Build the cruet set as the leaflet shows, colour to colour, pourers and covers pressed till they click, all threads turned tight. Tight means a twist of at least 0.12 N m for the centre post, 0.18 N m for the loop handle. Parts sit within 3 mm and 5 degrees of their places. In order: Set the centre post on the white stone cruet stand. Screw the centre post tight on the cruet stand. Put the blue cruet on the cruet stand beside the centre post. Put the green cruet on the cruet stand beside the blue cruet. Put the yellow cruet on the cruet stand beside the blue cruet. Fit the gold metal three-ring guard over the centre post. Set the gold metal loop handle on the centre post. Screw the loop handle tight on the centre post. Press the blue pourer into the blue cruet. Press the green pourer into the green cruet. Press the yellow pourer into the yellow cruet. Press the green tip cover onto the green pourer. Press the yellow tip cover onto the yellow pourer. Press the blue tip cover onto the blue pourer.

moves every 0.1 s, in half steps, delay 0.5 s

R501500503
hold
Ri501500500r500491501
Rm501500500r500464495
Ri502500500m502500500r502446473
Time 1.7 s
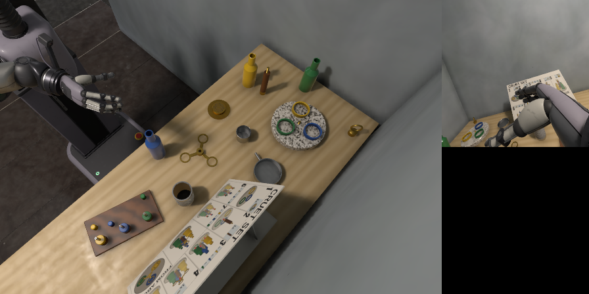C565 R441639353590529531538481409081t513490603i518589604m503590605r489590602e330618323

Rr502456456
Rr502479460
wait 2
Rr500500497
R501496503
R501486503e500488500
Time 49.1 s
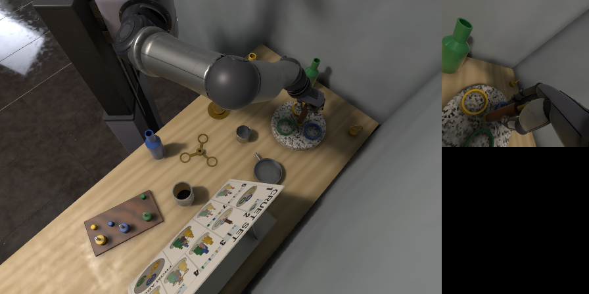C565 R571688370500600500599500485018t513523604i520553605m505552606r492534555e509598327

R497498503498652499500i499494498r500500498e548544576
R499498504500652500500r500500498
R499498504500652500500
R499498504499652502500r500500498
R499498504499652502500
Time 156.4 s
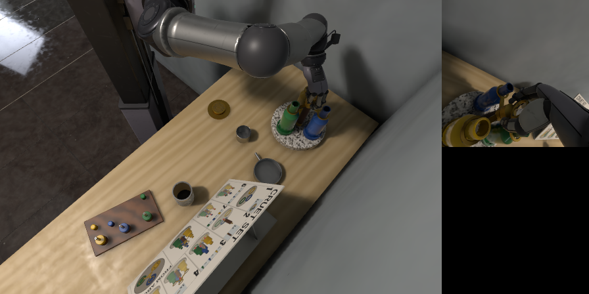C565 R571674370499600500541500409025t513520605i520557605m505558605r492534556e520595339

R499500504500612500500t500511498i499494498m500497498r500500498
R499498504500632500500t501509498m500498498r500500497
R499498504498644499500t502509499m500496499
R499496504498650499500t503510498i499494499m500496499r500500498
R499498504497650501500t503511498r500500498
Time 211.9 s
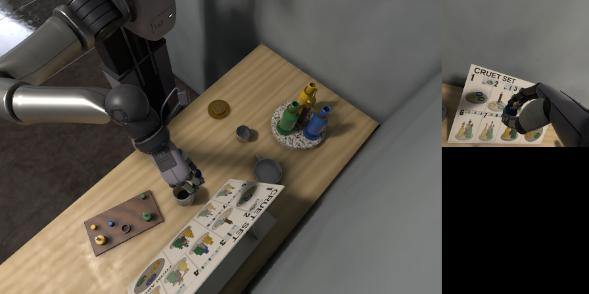C565 R491641300533593512534500406019t513524604i520555605m504556605r492537547e395614333

B500500538
B501500552
B501500562
B501500567
B500500566
B500500560
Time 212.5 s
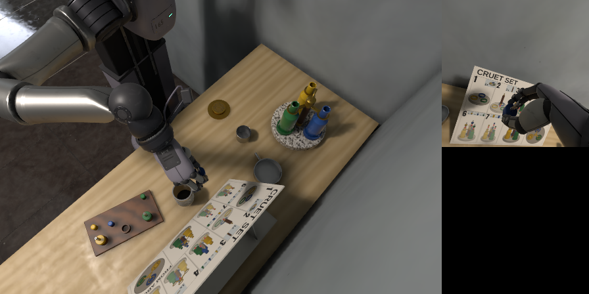C565 R496641303533593514538500407019t513524604i520555605m504556605r492537547e401614330

B501500549
B501500534
B500500516
hold
Rt500514496m501492497
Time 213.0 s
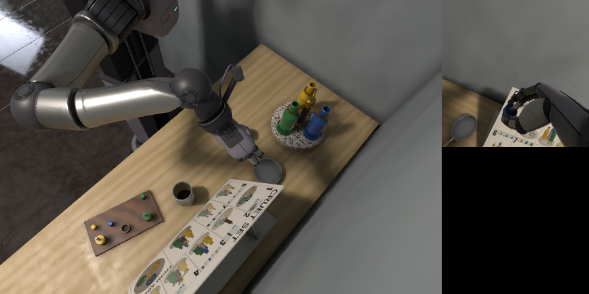C565 R526641319529593521558500419019t513524604i520555605m504556605r492537547e427614324

hold
hold
hold
R506488507500498500500
R514478514500494500500t501515496
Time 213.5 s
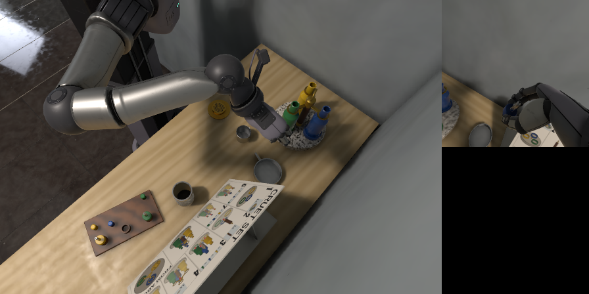C565 R535641326527593523565500424019t513524604i520555605m504556605r492537547e434614323

R534480528500488500500i498492498
R558494545500478500500t501516495
R580516560500470500500
R595534572500464500500
R602546579500460500500t502518494i499491497m499491496
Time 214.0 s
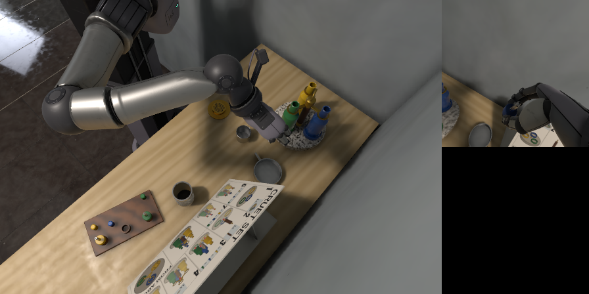C565 R535641327527593524565500424019t513524604i520555605m506556605r492537547e434613323

R604552582500458500500
R606554583501456498500
R606556583501456498500
R606558583501456498500
R602560579499458497500
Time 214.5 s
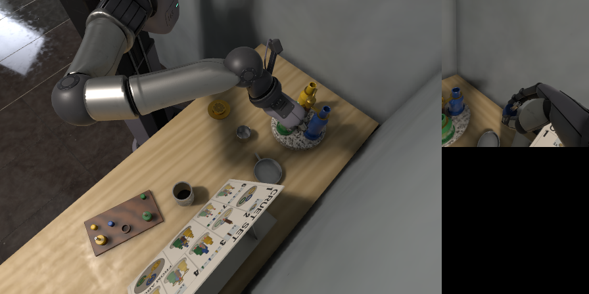C565 R548642336522594528577501436019t513524604i520555605m506556605r492537547e448603324

R589566570499460497500
R572568557501466498500
R547562539501476498500
R526550523501486498500
R510532512
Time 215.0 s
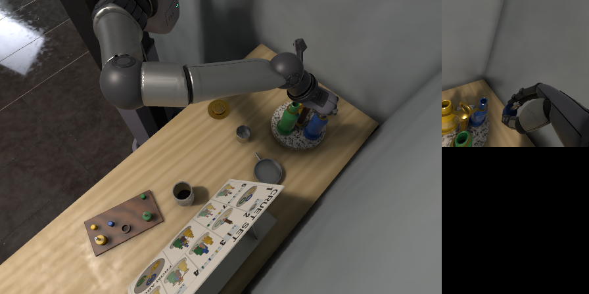C565 R569653352512594533593501462018t513524604i520554605m505555605r492537547e471601330

hold
hold
hold
hold
R499498502
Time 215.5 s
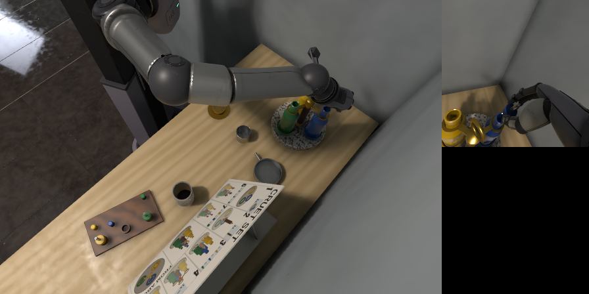C565 R580665361506593535598501480018t513524604i520554605m505555605r492537547e483608335

hold
R498500506495500502500
R497504507492500505500
R497508507490500505500
R498512506492500503500
R497516503
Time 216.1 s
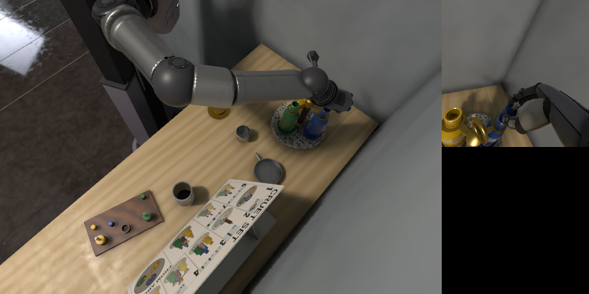C565 R581667361507593535598500481018t513524604i520554605m505555605r492537547e483609335

R497518503
hold
hold
hold
hold
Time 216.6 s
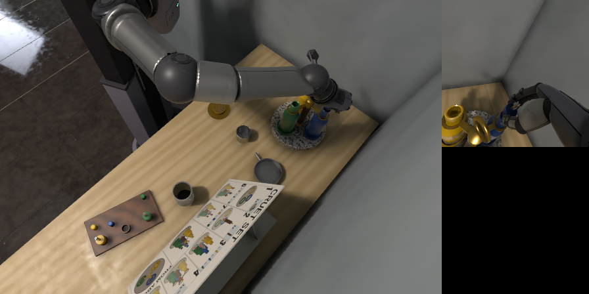C565 R580669362504595531598502481018t513524604i520554605m505555605r492537547e485608336

hold
hold
R499498504
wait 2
R499504504t503521493i498490497m500490497
R499512504t503523491i498489496m500489496
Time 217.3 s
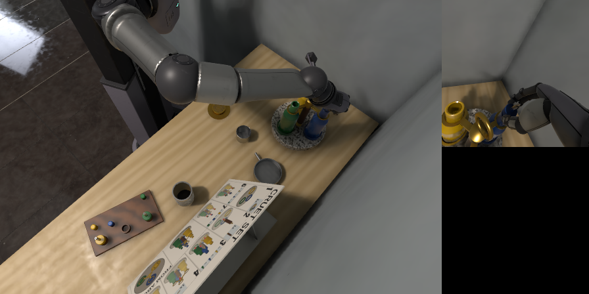C565 R580670362504595530598502481018t513524604i520554605m505555605r492537547e485608336

R499518502
R501520503i498488496
R502520501
R501522503
hold
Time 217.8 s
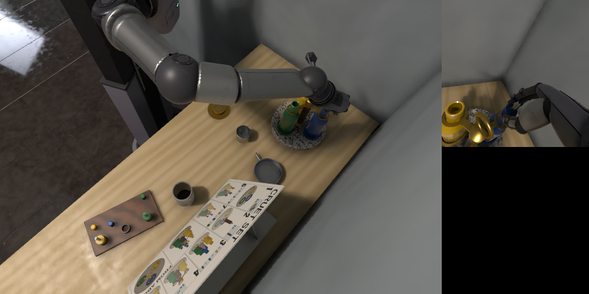C565 R580671362504595530598502481018t513524604i520554605m505555605r492537547e485608336

hold
R499510502
R499500502
R497490503
R497482503
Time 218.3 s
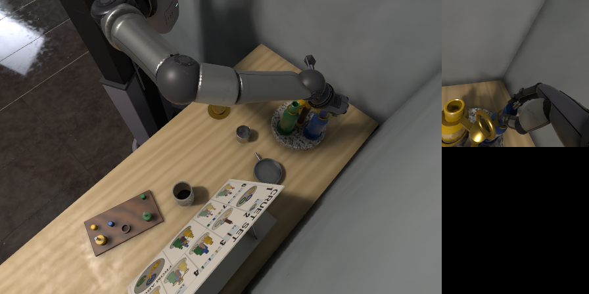C565 R581673362505595530598501481018t514524604i520554605m505555605r492537547e486610336

hold
R497484503
hold
hold
hold
hold
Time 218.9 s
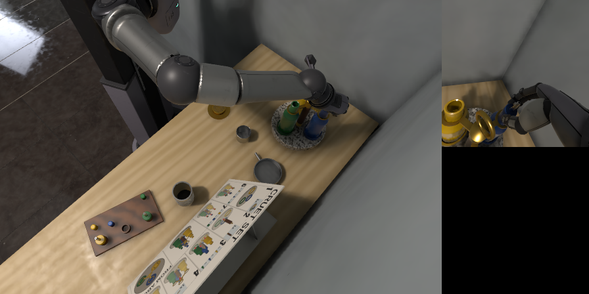C565 R580672362504595530598502481018t514524604i520554605m505555605r492537547e485609336

R499502504
R499508504t501518494i498491497m500492497
Rt500506498i499497499m500497499
Rt500499500i500501500m500501500
R497502501t500498500i500502500m500502500
Rt500497500i500503500m500503500
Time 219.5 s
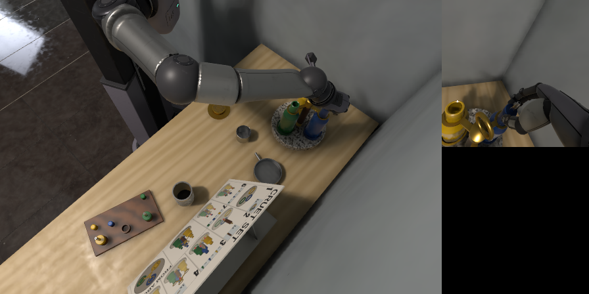C565 R580671362504595530598502481018t513524604i520554605m505555605r492537547e485608336

Rt501497500i500504500m500504500
R499498504t500495500i500506500m500505500r500499504
Rr500497505
Rr500498506
Rr500499505
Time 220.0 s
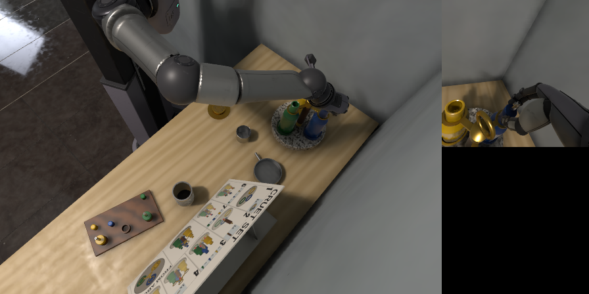C565 R580672362504595530598502481023t513521604i520556605m505557605r492537547e485609336

Rr500500504
hold
hold
R499486497
R498472493
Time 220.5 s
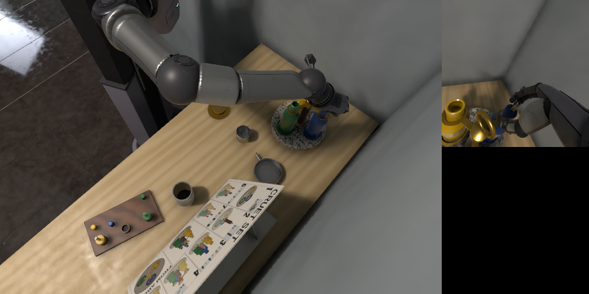C565 R580672362504595530598502481033t513516604i520562605m505563605r492534552e485609336

R496450488
R494436483
R485434473500508500500
R469442463500516500500
R448462450500526500500
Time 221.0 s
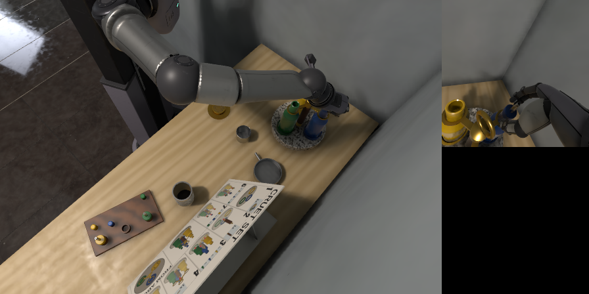C565 R580671361504595530598502481034t513516604i520563605m505563605r492534555e485609336

R425484437500532500500t500499500i500501500m500501500
R409502429501538498500
R402512426501540498500
R408516433503538499500
R421518442502532501500
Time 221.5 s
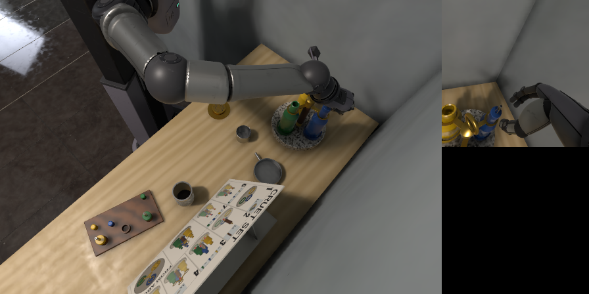C565 R576660355506595530597502474034t513516604i520563605m505563605r492534555e478604333

R440516456502524501500
R457514467
R475508482
hold
hold
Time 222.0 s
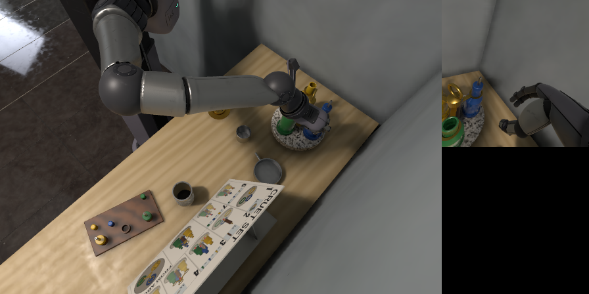C565 R559662341515595528587501450036t513515604i520563605m505564605r492534555e459604326

hold
hold
B496502500
B486506500
B473512500
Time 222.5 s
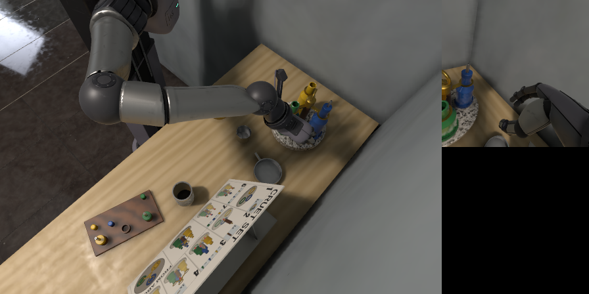C565 R553664336516595528584502445036t513515604i520563605m505564605r492534555e454606324

B460518500
B451522500
R495496507498502499500 B448524500
B451523500
B459519500
B470513500
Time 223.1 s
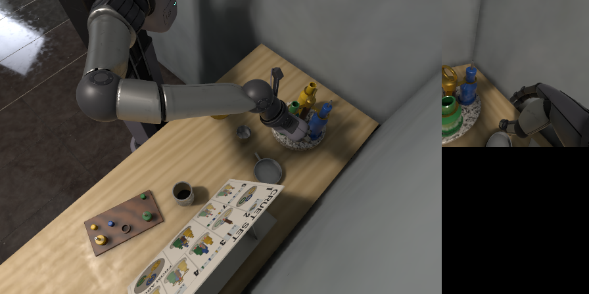C565 R548664341516595528584502445036t513515604i520563605m505564605r492534555e445606332

B484507500
hold
hold
hold
hold
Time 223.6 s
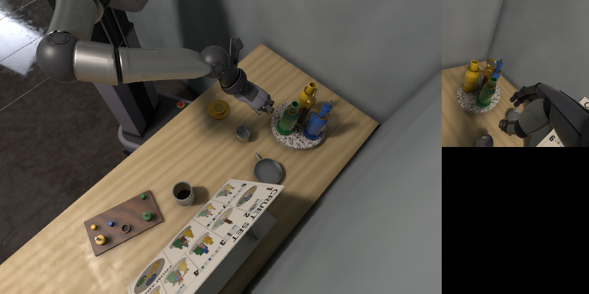C565 R526663362517595527583501444036t513515604i520563605m505564605r492534555e426606349

hold
hold
hold
R500498500
R493490495500502500500
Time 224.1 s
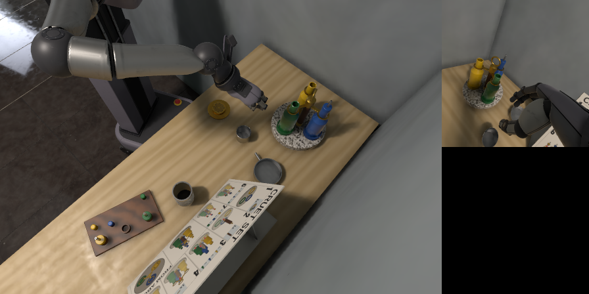C565 R526664362516595527583502444036t513515604i520563605m505564605r492534555e426606350

R481482488500506500500
R460484470500514500500
R439492451500522500500t500499500i500501500m500501500
R419508433501532498500
R405522423501538498500
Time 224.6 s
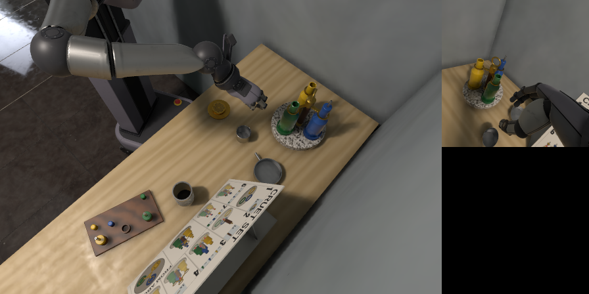C565 R525664362516595527583501444036t513515604i520563605m505564605r492534555e425606350

R396532418501542498500
R394538417501544498500t500499500
R395542415500544500500
R395542415500544500500i500501500m500501500
R395544415500544500500
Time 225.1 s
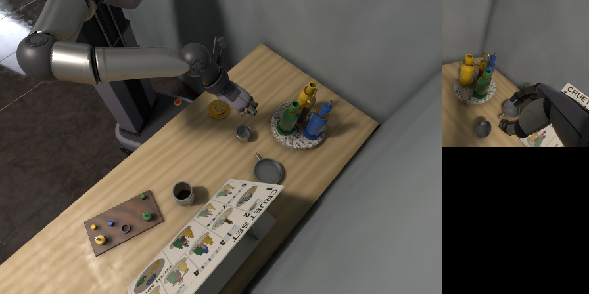C565 R515662354520595525575501434037t513515604i520564605m506564605r492534555e412613349

R396544413500544500500t500499500
R395544415500544500500
R396544413500544500500i500501500
R396544413498544499500
R396544413498544499500m500501500
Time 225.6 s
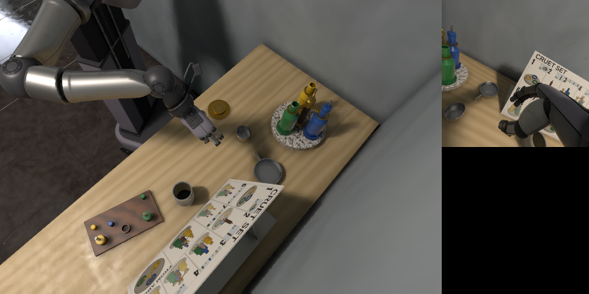C565 R495670336528594518552501415038t513514604i520565605m506565605r492534555e392631353

R396542413498544499500
R395544415500544500500t500499500
R400548415499544497500
R403554416499544497500i500501500
R418558424498540499500e494520515
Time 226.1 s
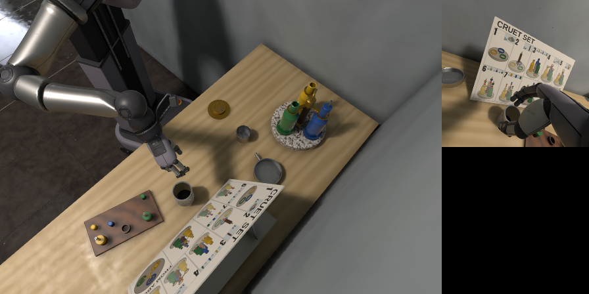C565 R474679319533594509525501403040t513513604i520566605m506565605r492534555e380643362

R434560437500534500500
R459554455500524500500
R479544471
R492528486497508501500
hold
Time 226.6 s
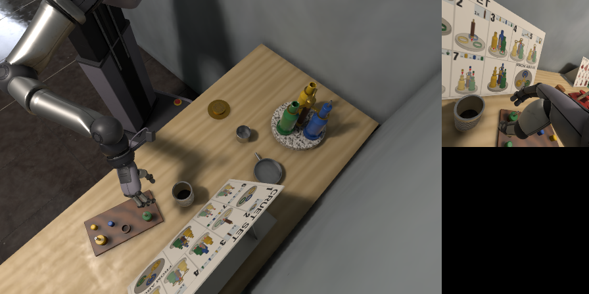C565 R453689301536593498495500400041t513513604i520566605m506566605r492534555e375647367

hold
R502500501
R502500501500500500500
hold
R502502501
